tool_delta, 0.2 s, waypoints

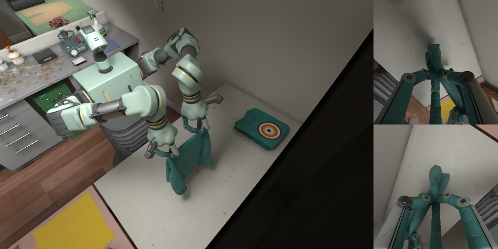R -91 591 339, 12 98 -12, -67 18 72, 2, tips 0 -10 143, 7 5 142, -7 5 143. L 12 590 436, 12 99 -12, 68 -17 -71, 0, tips 0 12 144, 4 -4 141, -6 -4 142. Base. Camera 901, -4 78 62, 100 6 0

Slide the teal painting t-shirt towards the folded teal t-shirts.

R494503499499499501520t500523485i473484476m527484476 L507498499501501502524t500477484i475516477m527516475 B500500500
